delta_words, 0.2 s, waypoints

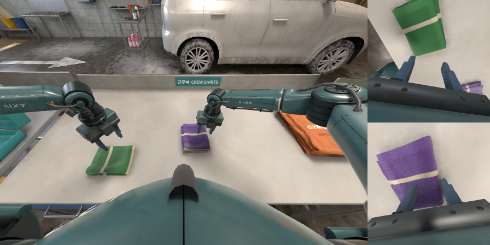R 106 511 401, -10 99 1, 99 10 2, 54. L -274 411 275, 0 100 0, 49 0 87, 58. Base. Head 0 48. Camera 1392, 0 74 67, 100 0 0

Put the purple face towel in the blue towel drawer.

R right 6 down 31 away 1 tipleft 2 L right 0 tipaway 0 close 1 B500500500 E499500
